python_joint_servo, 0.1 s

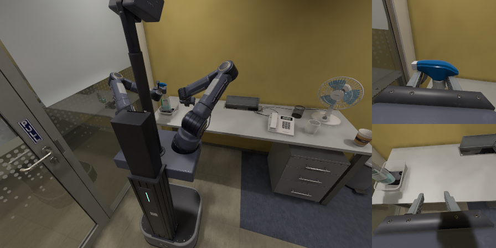R joints 16 45 53 128 64 -66 110, 473 -75 1018, 71 0 -71, 0 -100 0, 52. L joints 32 57 43 108 5 -73 116, 661 235 1076, 97 23 -4, 22 -97 -13, 55. Torso joints 581. Base. Camera -592 -354 1607, 78 24 -58, 25 -97 -6
right.servo_j([0.271, 0.783, 0.924, 2.235, 1.125, -1.145, 1.913])
right.gripper.move(0.052)
left.servo_j([0.563, 0.994, 0.755, 1.880, 0.094, -1.267, 2.027])
left.gripper.move(0.055)
torso.move(0.581)
base.move(0.000, 0.000, 0.000)

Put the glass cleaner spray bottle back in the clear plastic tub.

left.servo_j([0.566, 1.087, 0.710, 1.848, 0.012, -1.302, 2.059])
left.gripper.move(0.053)
